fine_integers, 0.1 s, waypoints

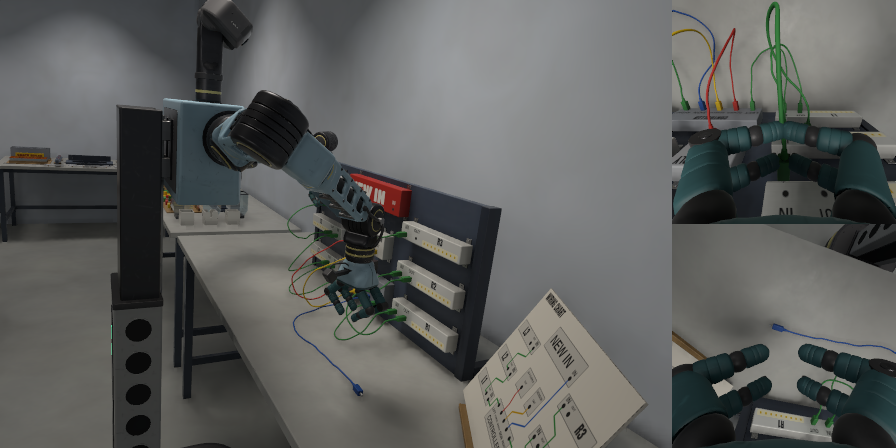R 288 -401 173, 2 1 -100, -30 95 0, 24, tips 19 -20 109, 19 20 109, -19 20 109, -19 -20 109. L 470 194 277, 5 0 -100, -1 100 0, 0, tips 19 5 107, 19 -5 107, -19 -11 108, -19 11 108. Base. Camera -184 -1214 589, 44 87 -22, 90 -43 9
28845,-40149,17303,-4687,30841,113,2413,1859,-2018,10881,1857,2014,10869,-1857,2035,10919,-1857,-2001,10911,47027,19395,27703,-78,30911,61,0,1856,454,10660,1857,-491,10695,-1857,-1083,10783,-1857,1113,10772,0,0,0

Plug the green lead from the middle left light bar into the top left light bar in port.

28805,-40097,17366,-4689,30838,106,2492,1858,-2069,10848,1857,2027,10867,-1857,2066,10935,-1857,-2058,10889,47114,19610,27878,-91,30877,38,0,1856,-835,9554,1857,1381,8654,-1857,1012,8695,-1857,-982,8671,53,-35,0
